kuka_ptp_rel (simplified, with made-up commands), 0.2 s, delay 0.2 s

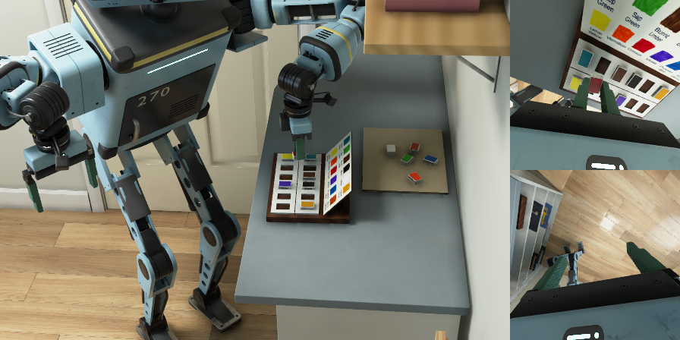R joints 15 118 24 107 118 -90 27, 420 -426 277, 0 0 -100, 0 -100 0, 110. L joints 130 46 -110 128 90 -76 140, 396 187 74, -1 1 -100, 87 -50 -1, 21. Torso joints 385. Base. Camera 1687 -822 1286, -66 44 -61, 59 81 -5

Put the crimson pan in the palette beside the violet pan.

R: PTP_REL {A1 0.04, A2 0.00, A3 0.00, A4 0.05, A5 0.01, A6 -0.01, A7 0.05}
L: PTP_REL {A1 -1.00, A2 -2.65, A3 0.29, A4 -1.43, A5 -0.49, A6 0.21, A7 -2.13}
L: GRIP(15.0)
